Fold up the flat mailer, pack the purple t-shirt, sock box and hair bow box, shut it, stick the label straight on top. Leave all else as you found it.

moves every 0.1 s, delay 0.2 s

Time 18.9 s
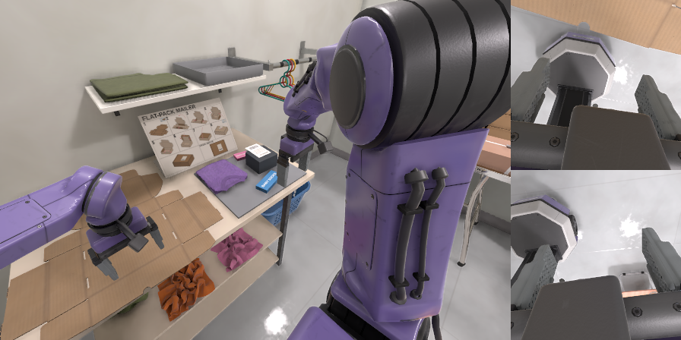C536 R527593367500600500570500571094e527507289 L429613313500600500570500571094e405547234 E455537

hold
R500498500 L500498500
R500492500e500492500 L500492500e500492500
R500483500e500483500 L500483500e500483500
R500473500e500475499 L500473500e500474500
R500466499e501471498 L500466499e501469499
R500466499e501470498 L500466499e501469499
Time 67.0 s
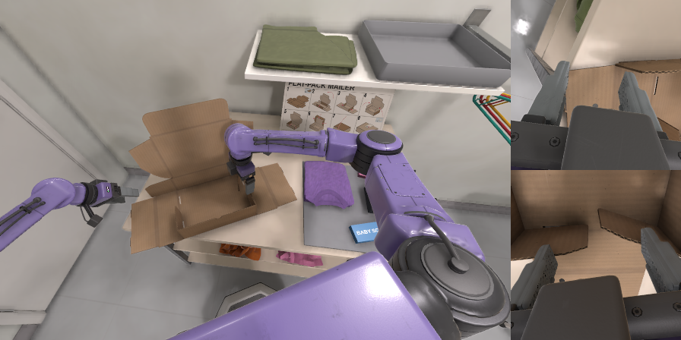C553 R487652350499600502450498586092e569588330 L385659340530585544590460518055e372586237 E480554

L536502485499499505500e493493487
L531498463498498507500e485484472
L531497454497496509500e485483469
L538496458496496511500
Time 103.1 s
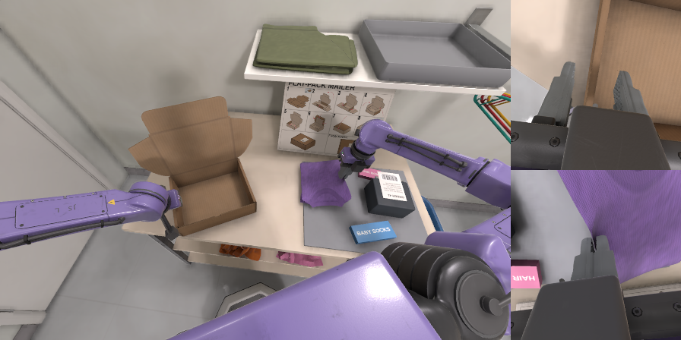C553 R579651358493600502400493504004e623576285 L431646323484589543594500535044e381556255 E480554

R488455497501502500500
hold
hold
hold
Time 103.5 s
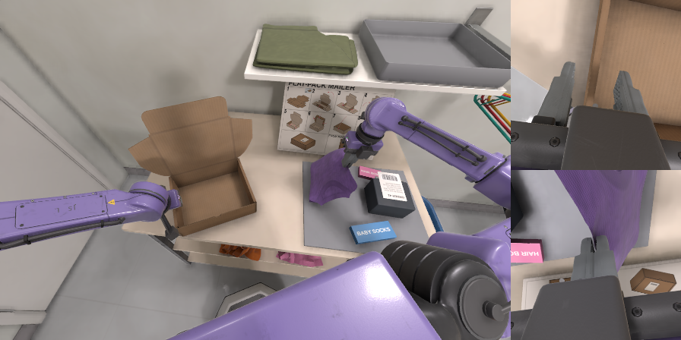C553 R575633357493600504400493505004e624576283 L431646323484589543594500535044e381556255 E480554

hold
hold
hold
hold
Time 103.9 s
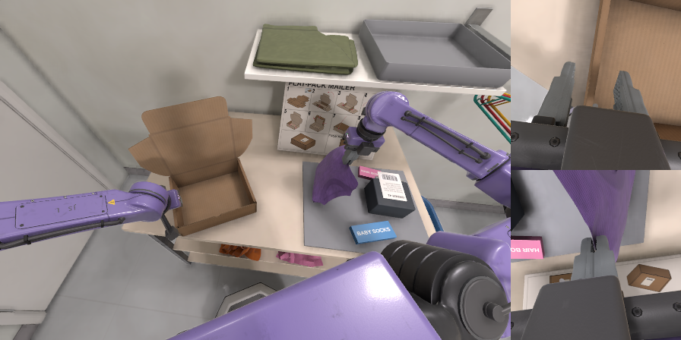C553 R574630356493600504400493505004e624576284 L431646323484589543594500535044e381556255 E480554

hold
hold
hold
hold
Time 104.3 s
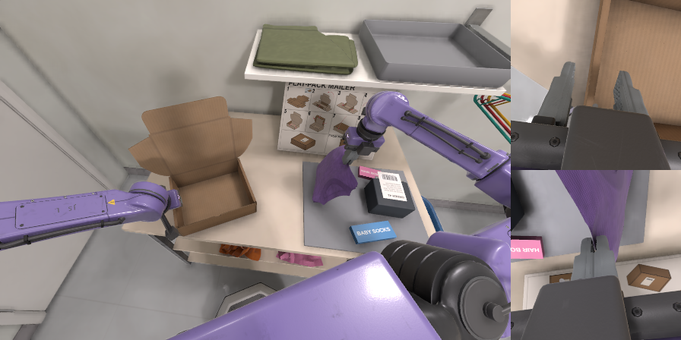C553 R574630356493600504400493505004e624576284 L431646323484589543594500535044e381556255 E480554

hold
hold
hold
hold
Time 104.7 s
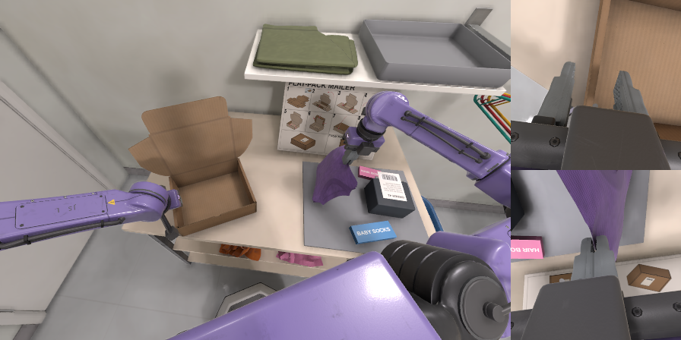C553 R574630356493600504400493505004e624576284 L431646323484589543594500535044e381556255 E480554

hold
R481492496500506501500 L492495500498496495526
R461486491501513501500 L485490499496491490500
R441484487501519502500 L477488499494487485500
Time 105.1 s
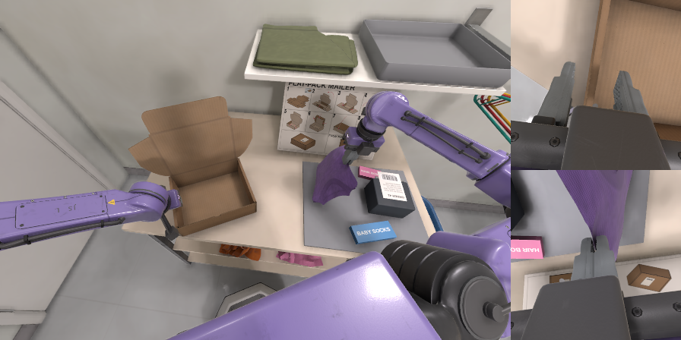C553 R574630356493600504400493505004e624576284 L431646323484589543594500535044e381556255 E480554

R431488484501523502500 L472489498493485482500
R427493484500525503500 L470491498492484480500
R426497484500525503500e481482538 L470491499492484480500
R426498484500526503500 L472491500492483480500
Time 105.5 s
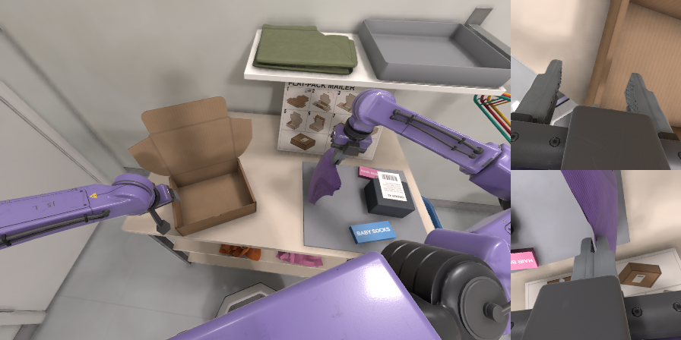C553 R561626353493600506403492521004e622573289 L425643323491592537589491545070e377556249 E480554

R426498483501525503500 L474491502492483480500
R425497483501526503500 L476490504492483480500
R425496483501525504500e457475545 L477489506492483481500
R426497483501526504500e450477545 L480489508492482481500
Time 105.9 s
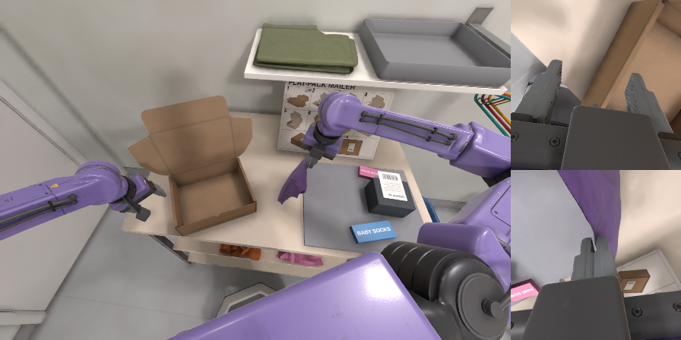C553 R539625348492599508412489546004e615566301 L417640323505596529576477561070e373557240 E480554

R426497484501526504500 L482488511492482482500
R426498483501526503500 L484488513492481482500e499506501
R426497484501526503500 L484487514492481482500e500507504
R426497484501525503500 L484487514492481482500
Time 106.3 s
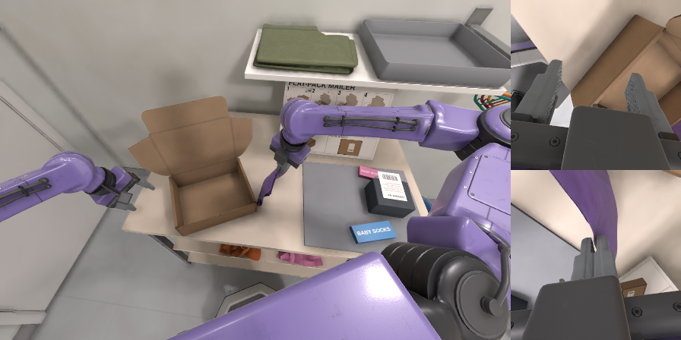C553 R516624343492599512428486568004e601559314 L410637325520595523558469575070e372559237 E480554

R426497484501525503500e427478524 L484486514492481482500
R428500485501522503500e426482518 L485486515492482482500
R431505486501519503500e427489513 L486486515492482482500
R436514488500513503500e432499510 L486486516492482482500
